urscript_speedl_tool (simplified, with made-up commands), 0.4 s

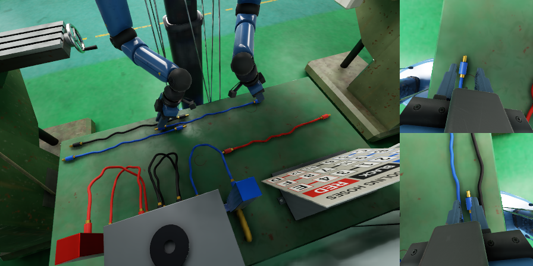R -185 609 404, -47 87 -15, -31 -1 95, 20. L 237 607 537, 48 87 14, 29 0 -96, 36. Base. Camera 667, -3 87 50, 100 4 0

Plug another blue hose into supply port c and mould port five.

right: speedl(in_tool([-0.029, 0.009, 0.048, 0.00, 0.02, 0.03]), a=5)
right: rq_move(200)
left: speedl(in_tool([-0.023, -0.009, 0.051, 0.01, 0.00, -0.02]), a=5)
left: rq_move(156)
set_base([0.000, 0.002, 0.001])
